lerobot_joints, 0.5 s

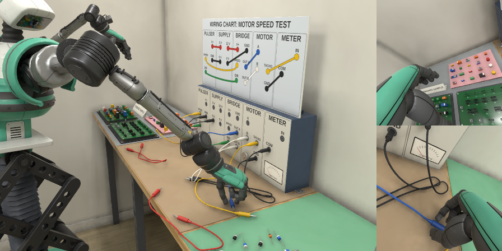R joints 22 107 -65 89 70 -10 64, 346 -674 15, 8 8 -99, 73 -69 0, 8, tips 15 30 125, 15 63 125, 6 44 74, -10 40 66, -21 39 59. L joints 98 41 -62 108 66 -100 59, 511 112 354, 0 0 -100, -100 0 0, 96, tips 15 12 123, 21 -106 124, 4 -106 125, -13 -107 122, -28 -104 102. Torso joints 256. Base. Camera -320 -1164 510, 67 67 -31, 70 -71 -1
{"right_j1.pos": 22.1, "right_j2.pos": 106.7, "right_j3.pos": -65.1, "right_j4.pos": 89.0, "right_j5.pos": 69.6, "right_j6.pos": -10.0, "right_j7.pos": 64.2, "right_grip.pos": 8, "right_thumb_x.pos": 14.9, "right_thumb_y.pos": 30.4, "right_thumb_z.pos": 124.6, "right_index_x.pos": 15.3, "right_index_y.pos": 62.7, "right_index_z.pos": 125.5, "right_middle_x.pos": 6.1, "right_middle_y.pos": 43.6, "right_middle_z.pos": 74.0, "right_ring_x.pos": -9.9, "right_ring_y.pos": 40.1, "right_ring_z.pos": 66.0, "right_little_x.pos": -21.1, "right_little_y.pos": 39.1, "right_little_z.pos": 59.3, "left_j1.pos": 98.0, "left_j2.pos": 40.6, "left_j3.pos": -62.3, "left_j4.pos": 107.8, "left_j5.pos": 65.6, "left_j6.pos": -100.0, "left_j7.pos": 58.6, "left_grip.pos": 100, "left_thumb_x.pos": 15.1, "left_thumb_y.pos": 12.0, "left_thumb_z.pos": 123.1, "left_index_x.pos": 21.1, "left_index_y.pos": -105.7, "left_index_z.pos": 124.2, "left_middle_x.pos": 4.0, "left_middle_y.pos": -106.2, "left_middle_z.pos": 125.3, "left_ring_x.pos": -12.5, "left_ring_y.pos": -106.9, "left_ring_z.pos": 121.6, "left_little_x.pos": -28.1, "left_little_y.pos": -104.4, "left_little_z.pos": 102.2, "t1.pos": 255.9, "forward.pos": 0.0, "left.pos": 0.0, "turn_left.pos": 0.0}

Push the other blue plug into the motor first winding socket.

{"right_j1.pos": 21.6, "right_j2.pos": 106.2, "right_j3.pos": -64.9, "right_j4.pos": 88.4, "right_j5.pos": 70.1, "right_j6.pos": -9.9, "right_j7.pos": 63.6, "right_grip.pos": 0, "right_thumb_x.pos": 14.8, "right_thumb_y.pos": 36.5, "right_thumb_z.pos": 124.6, "right_index_x.pos": 15.3, "right_index_y.pos": 57.7, "right_index_z.pos": 125.5, "right_middle_x.pos": 6.0, "right_middle_y.pos": 43.7, "right_middle_z.pos": 74.2, "right_ring_x.pos": -9.9, "right_ring_y.pos": 40.2, "right_ring_z.pos": 66.2, "right_little_x.pos": -20.8, "right_little_y.pos": 39.1, "right_little_z.pos": 59.3, "left_j1.pos": 98.0, "left_j2.pos": 40.4, "left_j3.pos": -62.3, "left_j4.pos": 107.6, "left_j5.pos": 65.6, "left_j6.pos": -100.0, "left_j7.pos": 58.5, "left_grip.pos": 100, "left_thumb_x.pos": 15.1, "left_thumb_y.pos": 12.0, "left_thumb_z.pos": 123.1, "left_index_x.pos": 21.1, "left_index_y.pos": -105.7, "left_index_z.pos": 124.2, "left_middle_x.pos": 4.0, "left_middle_y.pos": -106.2, "left_middle_z.pos": 125.3, "left_ring_x.pos": -12.5, "left_ring_y.pos": -106.9, "left_ring_z.pos": 121.6, "left_little_x.pos": -28.1, "left_little_y.pos": -104.4, "left_little_z.pos": 102.2, "t1.pos": 255.7, "forward.pos": 0.1, "left.pos": 0.0, "turn_left.pos": 0.0}
